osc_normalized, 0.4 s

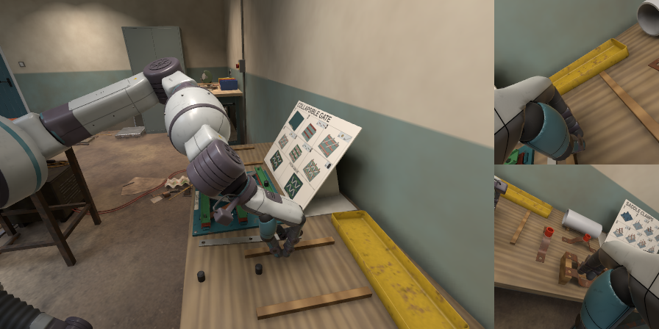R 629 -171 171, 0 0 -100, 100 0 0, 119, tips 21 -14 152, 30 130 154, 6 130 155. L 835 181 27, 7 2 -100, -94 -32 -8, 0, tips 21 -49 154, 25 -66 155, 9 -54 93. Camera 826 -196 424, -16 89 -43, 99 17 -2

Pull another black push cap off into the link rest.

[0.001, 0.002, 0.000, 0.000, 0.000, 0.001, -1.00, 0.000, 0.000, 0.000, 0.000, 0.000, 0.000, 0.000, 0.000, 0.000, -0.026, 0.052, 0.153, 0.000, 0.000, 0.001, 0.97, 0.001, 0.082, 0.004, -0.014, -0.097, 0.005, 0.000, -0.003, 0.007]
